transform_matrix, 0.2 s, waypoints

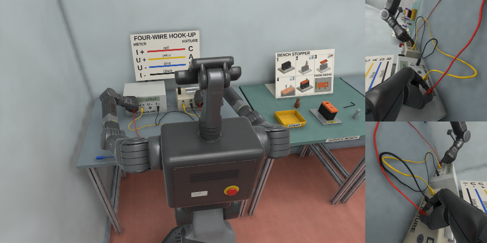R 649 -96 59, 48 0 -88, -1 100 0, 1, tips 17 35 124, 17 56 126, 7 45 63, -10 43 56, -22 42 51. L 646 311 58, 52 1 -86, -3 100 0, 1, tips 17 -35 124, 16 -56 126, 7 -45 63, -10 -43 56, -22 -42 51. Base. Camera -480 127 892, 76 -8 -65, -12 -99 -2
right matrix: -0.879 -0.009 0.477 0.649 -0.008 1.000 0.005 -0.096 -0.477 0.000 -0.879 0.059; gripper: 0.001; thumb: 0.017 0.035 0.124; index: 0.017 0.056 0.126; middle: 0.007 0.045 0.063; ring: -0.010 0.043 0.056; little: -0.022 0.042 0.051
left matrix: -0.855 -0.026 0.517 0.646 -0.024 1.000 0.012 0.311 -0.517 -0.002 -0.856 0.058; gripper: 0.001; thumb: 0.017 -0.035 0.124; index: 0.016 -0.056 0.126; middle: 0.007 -0.045 0.063; ring: -0.010 -0.043 0.056; little: -0.022 -0.042 0.051
base: 0.000 0.000 0.000

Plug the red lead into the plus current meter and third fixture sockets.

right matrix: -0.875 -0.004 0.484 0.650 -0.004 1.000 0.001 -0.097 -0.484 -0.001 -0.875 0.059; gripper: 0.000; thumb: 0.020 0.066 0.110; index: 0.022 0.024 0.109; little: -0.022 0.042 0.052
left matrix: -0.851 -0.032 0.525 0.646 -0.029 0.999 0.015 0.312 -0.525 -0.002 -0.851 0.058; gripper: 0.000; thumb: 0.019 -0.063 0.111; index: 0.023 -0.026 0.110; ring: -0.010 -0.043 0.055
